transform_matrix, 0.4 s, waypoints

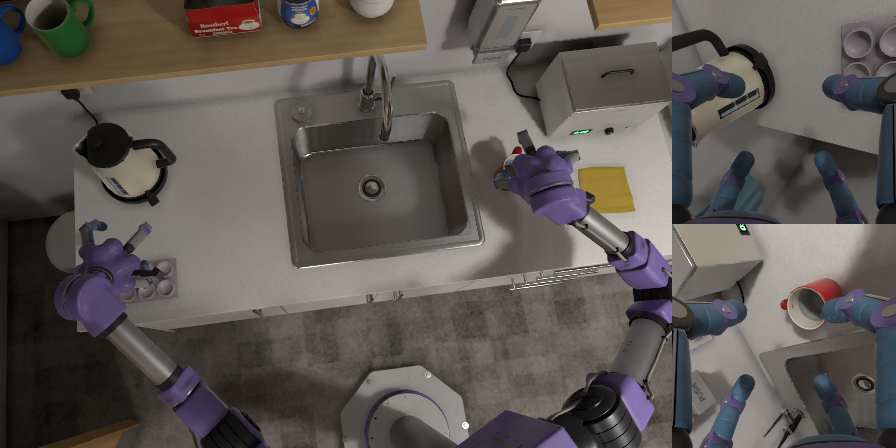R 522 -562 1141, 31 -46 -83, 29 88 -38, 105, tips 0 -62 179, 62 0 179, 0 63 179, -63 0 179. L 899 360 1114, 50 -22 -84, -86 -20 -46, 107, tips 0 63 178, 64 0 179, 0 -64 178, -64 0 179. Camera 420 97 2381, 19 -14 -97, -56 -83 1
right matrix: -0.905 0.286 0.315 0.522 0.118 0.880 -0.460 -0.562 -0.408 -0.379 -0.830 1.141; gripper: 0.105; thumb: 0.000 -0.062 0.179; index: 0.062 0.000 0.179; middle: 0.000 0.063 0.179; ring: -0.063 0.000 0.179
left matrix: 0.064 -0.865 0.498 0.899 -0.954 -0.200 -0.224 0.360 0.293 -0.461 -0.838 1.114; gripper: 0.107; thumb: 0.000 0.063 0.178; index: 0.064 0.000 0.179; middle: 0.000 -0.064 0.178; ring: -0.064 0.000 0.179

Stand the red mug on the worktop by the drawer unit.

right matrix: -0.907 0.286 0.310 0.518 0.120 0.879 -0.461 -0.557 -0.405 -0.381 -0.831 1.165
left matrix: 0.064 -0.865 0.498 0.899 -0.954 -0.200 -0.225 0.360 0.294 -0.461 -0.837 1.114; index: 0.063 0.001 0.179; middle: -0.001 -0.064 0.179; ring: -0.064 0.001 0.179
